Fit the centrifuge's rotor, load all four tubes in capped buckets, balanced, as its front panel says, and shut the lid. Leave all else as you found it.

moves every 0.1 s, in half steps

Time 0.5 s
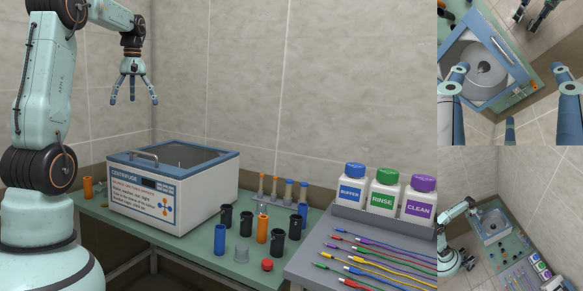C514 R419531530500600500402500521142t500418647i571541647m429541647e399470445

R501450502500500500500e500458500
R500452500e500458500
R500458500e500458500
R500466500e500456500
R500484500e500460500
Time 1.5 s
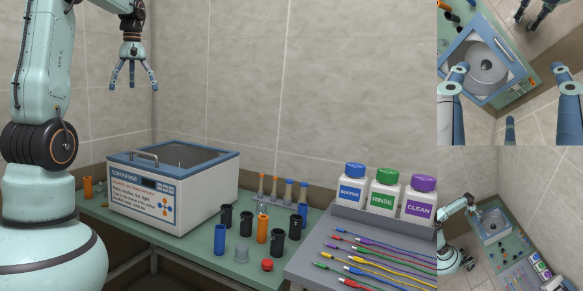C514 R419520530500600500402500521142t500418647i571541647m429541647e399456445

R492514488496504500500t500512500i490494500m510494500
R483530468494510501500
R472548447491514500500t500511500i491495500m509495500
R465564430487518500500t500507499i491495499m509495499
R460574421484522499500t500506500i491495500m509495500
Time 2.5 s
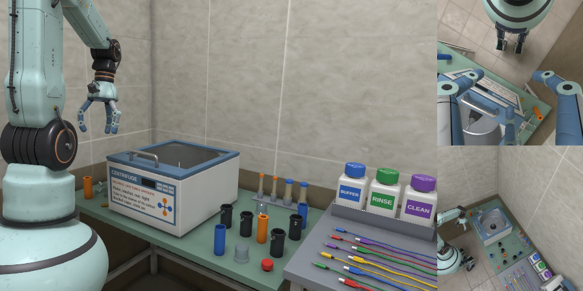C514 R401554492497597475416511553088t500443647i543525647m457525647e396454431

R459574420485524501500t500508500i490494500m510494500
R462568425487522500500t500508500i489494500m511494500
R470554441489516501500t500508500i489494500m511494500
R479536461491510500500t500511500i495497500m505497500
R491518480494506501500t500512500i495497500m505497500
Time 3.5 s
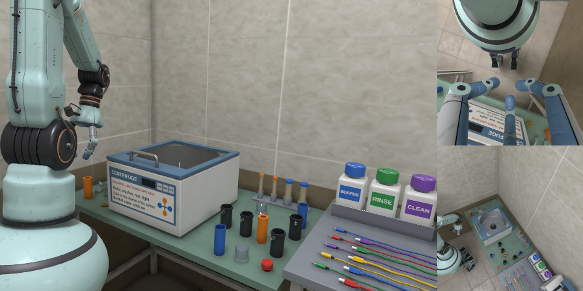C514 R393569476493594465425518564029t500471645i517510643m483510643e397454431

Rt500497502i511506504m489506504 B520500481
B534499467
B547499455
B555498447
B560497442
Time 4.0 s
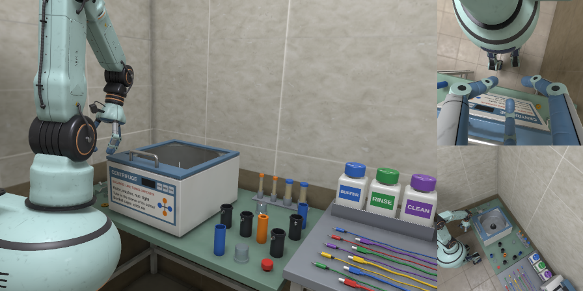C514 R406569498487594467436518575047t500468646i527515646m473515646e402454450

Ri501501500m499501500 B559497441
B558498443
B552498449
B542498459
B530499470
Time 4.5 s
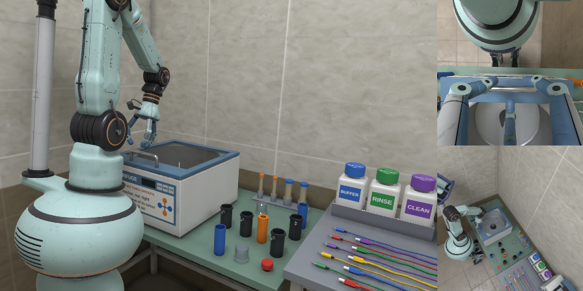C514 R428569522481593470451518586048t500468647i528516646m472516646e415454477

B516500483
hold
hold
hold
hold
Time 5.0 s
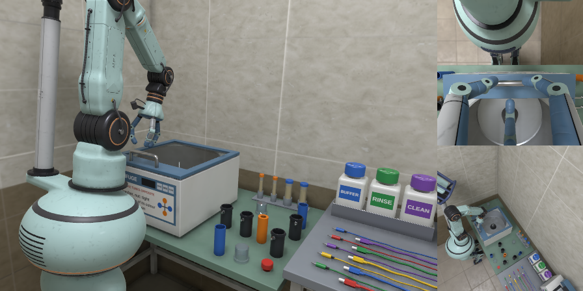C514 R429569523481594470453518586048t500468647i528516646m472516646e417454480

hold
hold
hold
R498510496502500499500t500505500i496498500m504498500
R499522494
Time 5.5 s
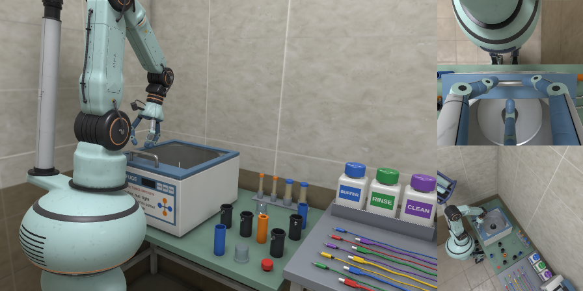C514 R429571523481594471453517587044t500470647i526515646m474515646e417454480

R497534490502500499500t500505500i496498500m504498500
R494540487t500505500i496498500m504498500
R492540488502500499500t500505500i496498500m504498500
R493534490t500505500i496498500m504498500
R497522493t500505500i496497500m504497500
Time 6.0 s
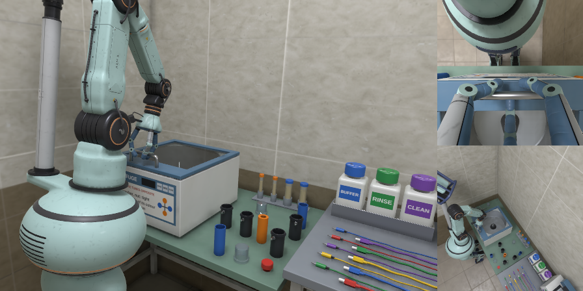C514 R428580520481594472453517587032t500477647i521513646m479513646e419454485

R498512496t500505500i496497500m504497500
R499506498t500505500i496497500m504497500
Rt500505500i496498500m504498500
Rt500505500i496498500m504498500
Rt500505500i496498500m504498500
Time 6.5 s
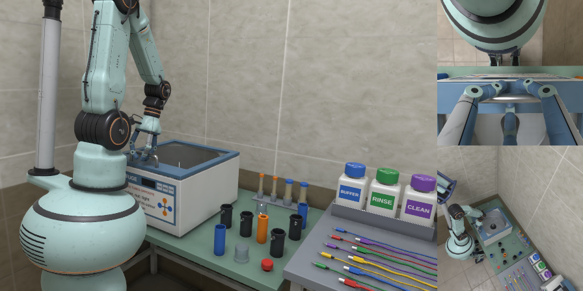C514 R428582520482594472453517587018t500485647i516509647m484509647e420455486

Rt500505500i496498500m504498500
Rt500505500i496498500m504498500
R500498500t500505500i496497500m504497500
R500494500t500505500i496497500m504497500
R500492500t500505500i496497500m504497500
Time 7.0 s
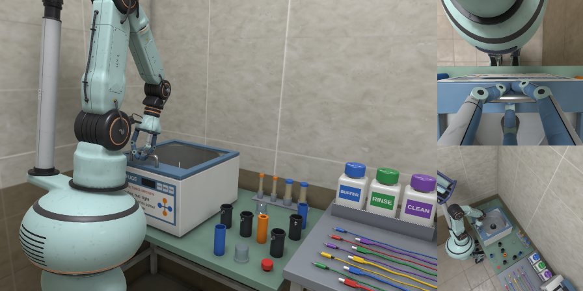C514 R428581519482594472453516587004t500492647i510505647m490505647e420454485

R500492500i495498500m505498500
R501492502t500504499i495498500m501500500
R501494502i498499499m504498498
Rt500513492i487492490m517491489
R501496502t500522485i476485479m528484478
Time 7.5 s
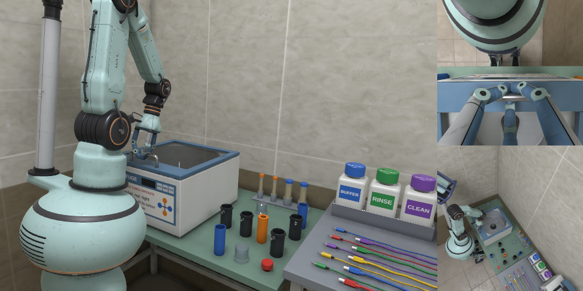C514 R428580519481594472453517587000t500495647i505504646m490506648e419454484

Rt500528479i470482471m535480468
Rt500526481i471482473
R499490503m533481470
R501480506501500497500
R503468507505500496500
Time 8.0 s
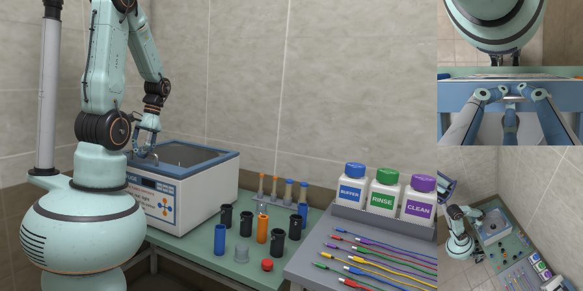C514 R428578519482594472453517587000t500496646i504505645m492505647e419454483

R506442513507500497500m532481471
R509416520509500496500
R516394530510500493500
R523380540512500492500
R530374550512500492500
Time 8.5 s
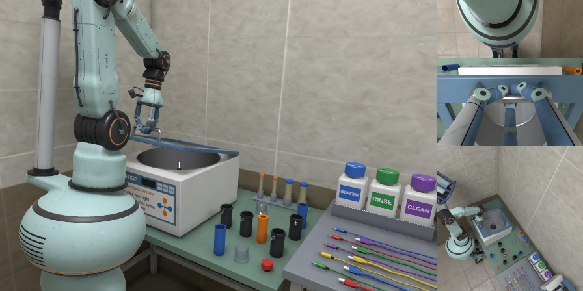C514 R431558524486597479454513588000t500496646i504505645m493504646e412453467

R537376558512500492500
R543382566512498492500
R546388573514498491500
R550396578514500491500
R555402582512500492500
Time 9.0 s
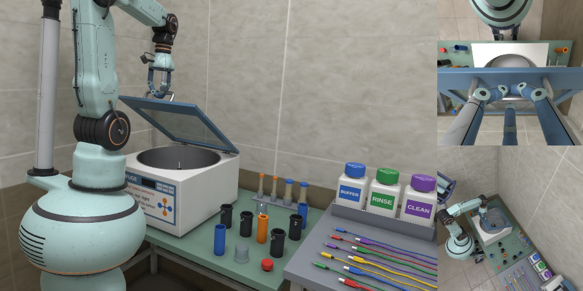C514 R442525541494599491455506589000t500496646i504505645m493504646e412453467

R558410590512500492500
R563416594512500492500
R564428598512498492500
R568436601512498492500
R571442606514500491500
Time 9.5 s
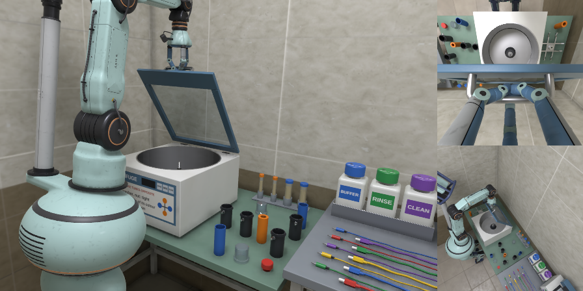C514 R456506563500600500455500589000t500496646i504505645m493504646e420454485

R571452608512500492500
R574460609512500492500
R573470607512500492500
R568480601512498492500
R560488589510498493500
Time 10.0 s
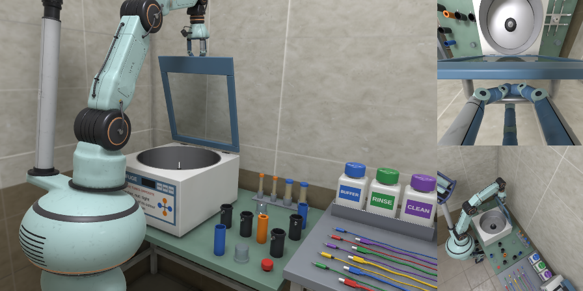C514 R475495593507599511454494589000t500496646i504505645m493504646e433464511

R546494569509500496500
R531498547507500497500
R518500524
hold
hold
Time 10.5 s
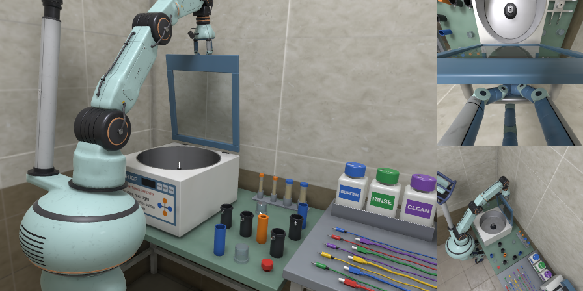C514 R480495600509598514454491588000t500496646i504505645m493504646e439472522

R504502505
R501502502
hold
R503500501
hold
R500500500
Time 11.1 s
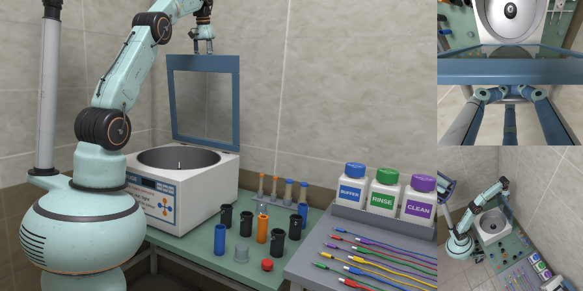C514 R480495600510598515454491588000t500496646i504505645m493504646e438472522

hold
Ri473482474
Rt500524482m530483472
Ri474483474m530484472
R501500502t500517486i479487480m524487478
R504500503500502500500t500495496i499498495m504499493
R504500505t500478500i522512502m481512500
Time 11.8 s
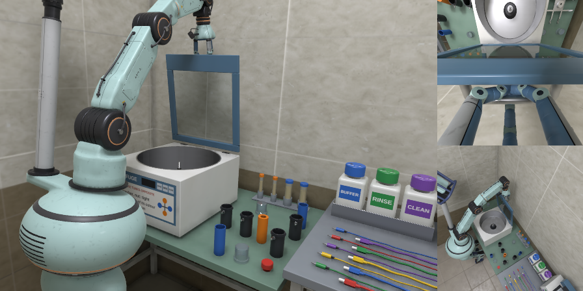C514 R480495601510598515455491589000t500493644i505504643m493504644e439472522

R504498505500500500500t500467502i529517504m474517502
R503488501502498499500t500469503i525515504m476515504
R498474496504498498500t500484501
R493458490506500495500t500496500i505502500m495502500
R492448488510500493500t500502500
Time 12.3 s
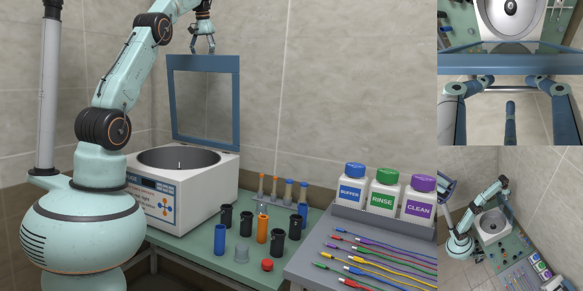C514 R480488600512598518454489588059t500461646i532520647m468519647e439472523

R485450478508500494500i500499500
R479460466
R473474457t500501500m501500500
R469490453m501499500
R457498456t500501500i499499500
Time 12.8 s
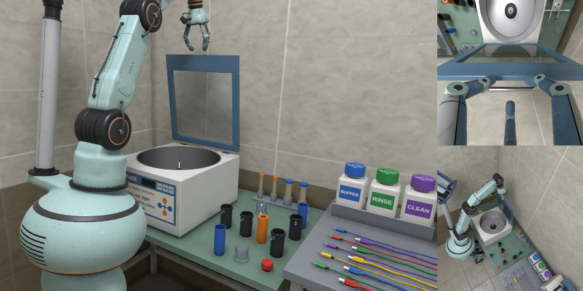C514 R473480590514597521454488588057t500463646i532519647m469518647e432463510

R447500468
R426510480
R403524487i500499500
R395546493499500503500
R401572501497500504500
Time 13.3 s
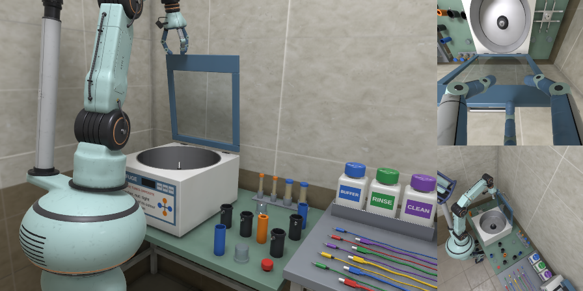C514 R450488585514597521454488588056t500464646i531518647m469518647e422456494

R415594512495500504500
R430604520494500505500
R438612523495498507500
R446614521495500507500
R450614521494500505500
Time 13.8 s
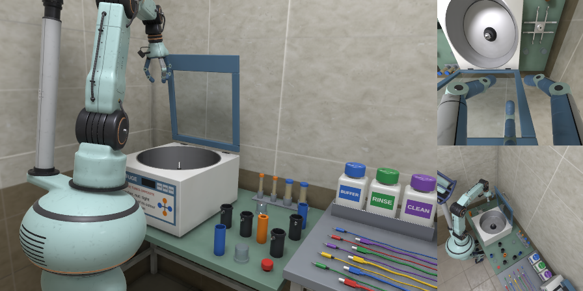C514 R433515590511598516454491588056t500464646i531518647m469518647e420456492

R451618523494500505500
R451620523494500505500
R450620521494500505500
R451618519494500505500
R451618519494500505500
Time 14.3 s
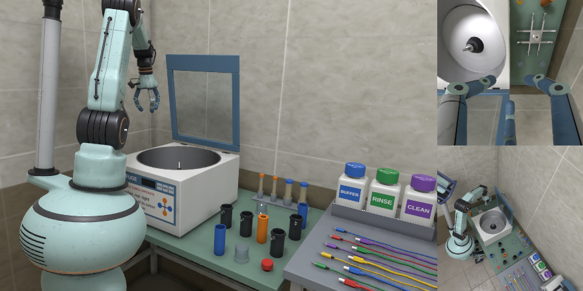C514 R418551596507599508455496589056t500464646i531518647m469518647e419459506

R450618520496500506500
R449620518496500506500
R448620516494500505500
R447616514494500505500
R445614515495500504500
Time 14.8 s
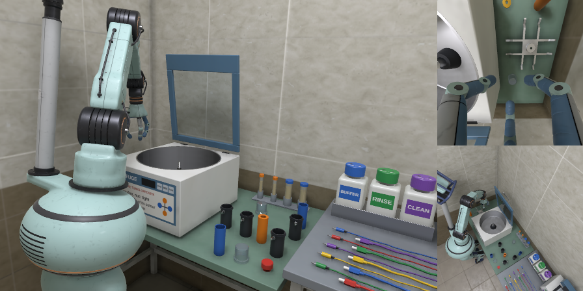C514 R403584600502600502455499589056t500464646i531518647m469518647e414469526

R444614513497500504500
R443614511497500504500
R441616511
R442610508
R444606507501498502500
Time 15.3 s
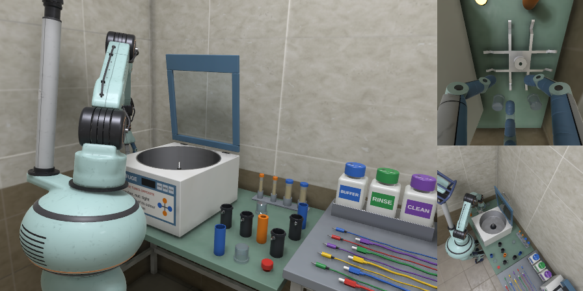C514 R387615602501600500455501589056t500464646i531518647m469518647e405486544

R453586505
R466566503
R480538501
R494512501
hold
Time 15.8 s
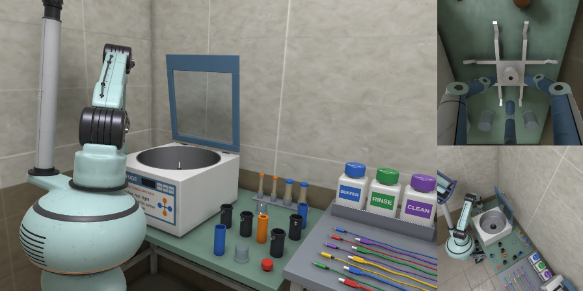C514 R381627603500600500454500589056t500464646i531518647m469518647e400497551

R500500500
hold
hold
R500502500i499499500m501499500
R499514498500502500500t500504500i496498500m504498500
R496530497
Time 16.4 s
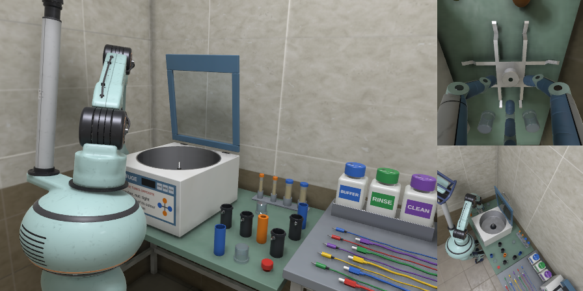C514 R380630602500600500455500589052t500466646i529517647m471517647e400497552

R496542497t500504500i496498500m504498500
R497544499t500504500i496498500m504498500
R499536498t500504500i496497500m504497500
R499522498t500504500i496497500m504497500
Rt500504500i496498500m504497500
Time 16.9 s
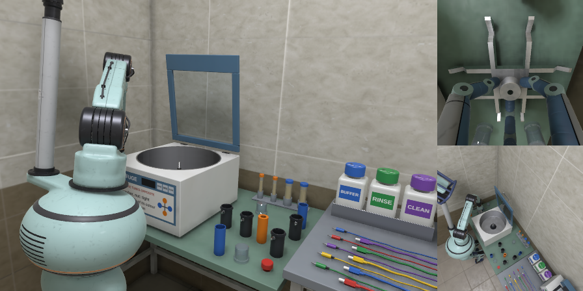C514 R380639602500600500455500589039t500472646i524513647m476513647e398504555

R500502500t500504500i496498500m504498500
Rt500504500i496498500m504498500
R500500500t500504500i496498500m500501500
Rt500499500i499500499m501500499
Rt500509496i486492493m514492493
Rt500517492i477486487m525486487
Ri479488488m522487488
R500496500t500518492i476487487m524487487
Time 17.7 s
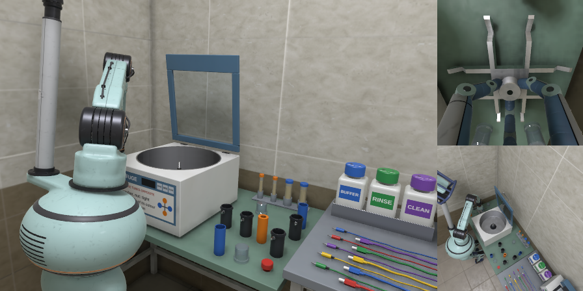C514 R380639602500600500455500589030t500477646i520511646m480511646e398504555

R500482500
R501462502t500519491i475486485m525486486
R502432504t500522489i472484482m528485483
R503406507t500524488i469482479m531483480
R504386513t500525486i467482477m532483478
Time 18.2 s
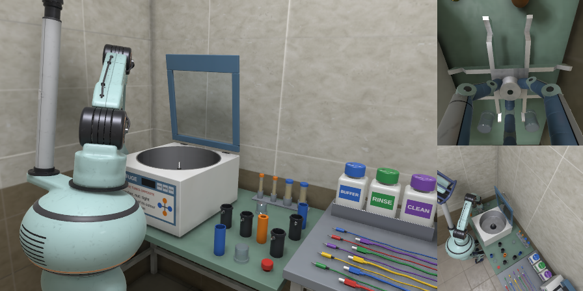C514 R380629603500600500455500589030t500477646i520511646m480511646e400495550

R508376516
R510374515
R515376513
R525376506
R535380494
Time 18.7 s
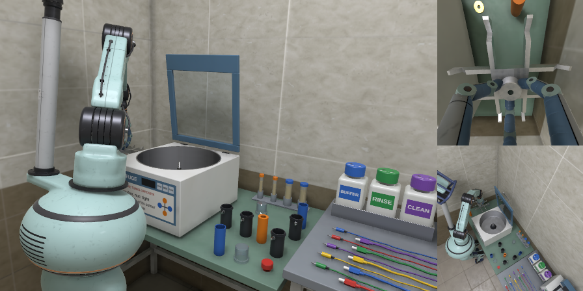C514 R384592606500600500455500589029t500478645i520512646m480510646e405479538

R557396475
R575420458
R590442444498502501500
R598460436
R602474431
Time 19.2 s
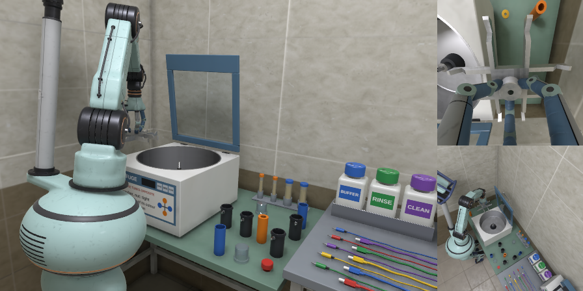C514 R405572595499600500456500590029t500478645i520512646m480511646e416466520

R605480432
R608484433499502498500
R608484433
R605484437t500524488m532484479
R606484438
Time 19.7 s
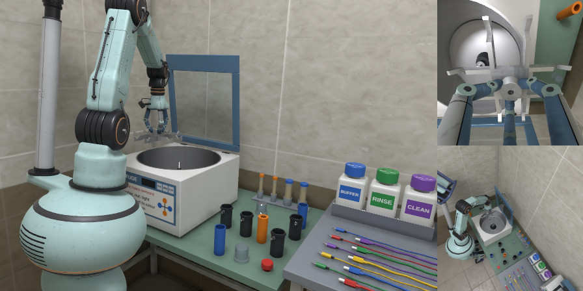C514 R434568577499600500457499590029t500478645i520512646m480511646e423459503

R605482441
R597482447
R572488461
R548492475
R525496488
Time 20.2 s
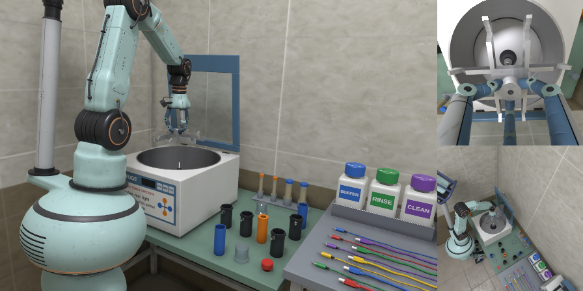C514 R456565565499600500457499590029t500478645i520511646m480511646e425457496

hold
R503498501
Rt500524487i467481476m532485479
hold
hold
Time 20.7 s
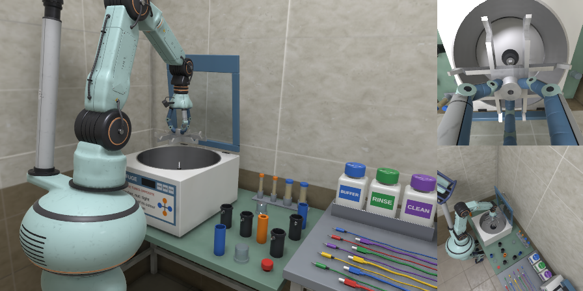C514 R457565565499600500457500590029t500478645i520511646m481511646e425457497

hold
R500512500
R499528498502500499500
R499548498
R499564498503502501500
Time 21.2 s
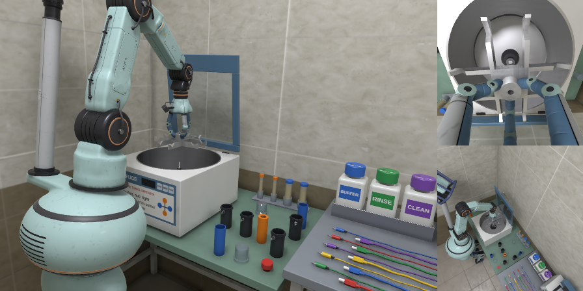C514 R457569565500600501457499590029t500478645i521511646m481511646e427458499

R499578498
R499578498
R499570498
R500556500
R500536500
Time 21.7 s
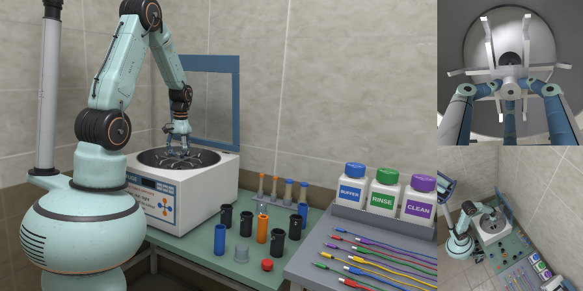C514 R457592564499600501457499590029t500478645i521511646m481511646e432464511

R499520498
R499508498
hold
hold
hold
hold
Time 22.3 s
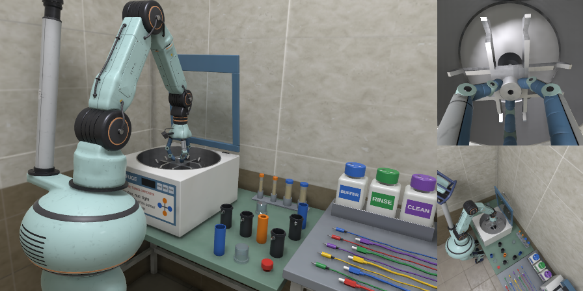C514 R457595564499600501457498590029t500478645i521511646m481511646e433465513

R499500498i466483476m532485479
R499506498
R500508500
R500508500
R500508500
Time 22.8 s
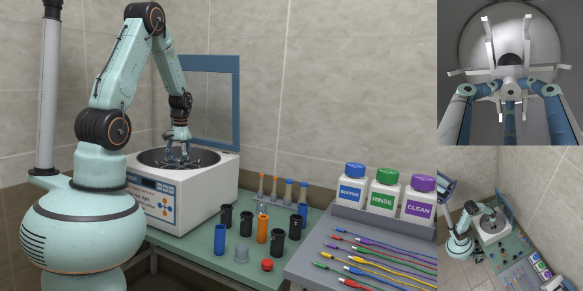C514 R457597564499600501457499590029t500478645i520511646m481511646e434466514

R500508500
R500508500
R499510498
R499510498
R500508500
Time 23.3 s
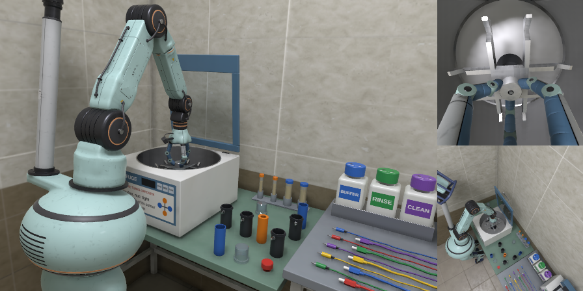C514 R457601564499600501457498590029t500478645i520512646m481511646e435467516

R500508500
R500508500
R499508498
R500508500
R500510500
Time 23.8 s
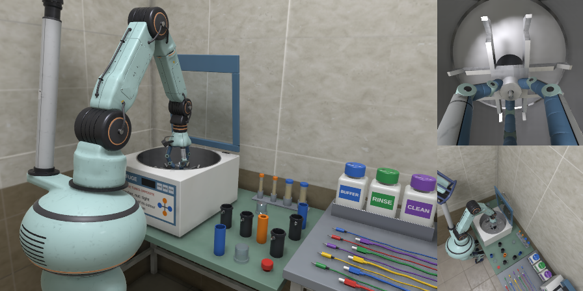C514 R457603564499600501457498590029t500478645i520512646m481511646e436469518

R500506500
R500498500
R500498500
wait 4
Rt501522489i467482478m530485481
R499500498t500511496i483491492m516493493
R499500498500498500500t500499500i500500501m500500501
Rt500498500i502501500m498501500
R500502500500502500500t500496500i503502500m497502500
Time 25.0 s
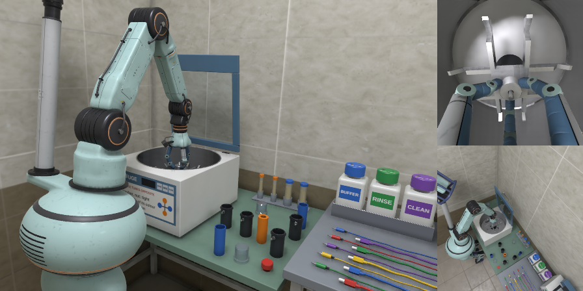C514 R457604564499600501457498590032t500477646i522512647m479512647e436469518

Rt500491500i508504499m492505499
R500496500t500490501i508505500m491506500
R502478499t500493501i506503500m494504500
R499462498i502501500
R489458501
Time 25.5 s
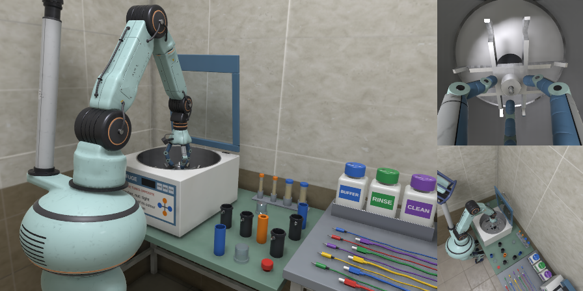C514 R457600564499600502458498591052t500466646i530517647m471517646e435467515

R475460503
R447458510498502501500
R420454514
R402454518501508502500
R390454521501512502500
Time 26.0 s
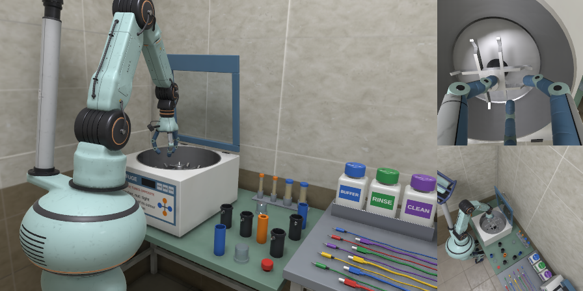C514 R440587567499600501461499592052t500466647i530517647m471517646e426461507

R383460525499516503500
R381470526499518503500
R378482523499520503500
R375496517499520503500
R378520509499520503500
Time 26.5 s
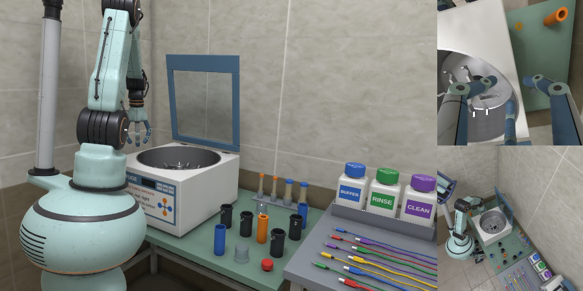C514 R407581572500600501476499597052t500466647i530517647m471517646e417460507

R385544501499522503500
R402570489499522503500
R421592478499520503500
R443604469501518502500
R458612463501518502500
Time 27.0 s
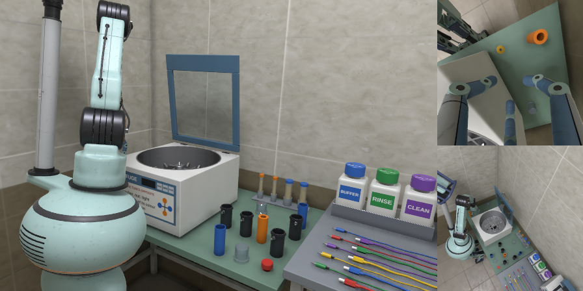C514 R383600568500600500495500600052t500466647i530517647m471517646e406467521

R471618458499516503500
R483616459500514500500
R492608460500508500500
R497596466
R500580473
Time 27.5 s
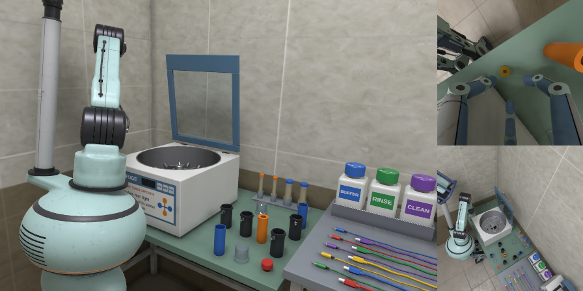C514 R379630557500600500505500600052t500466647i530517647m471517646e396484540

R499558485
R499532494
hold
hold
hold
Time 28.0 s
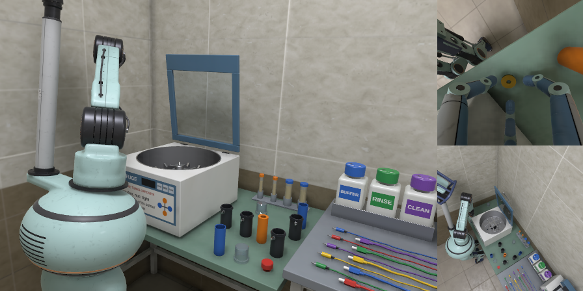C514 R379639555500600500505500600052t500466647i530517647m471517646e393490545

hold
R500502500
R502506499
R502510499
R501512497
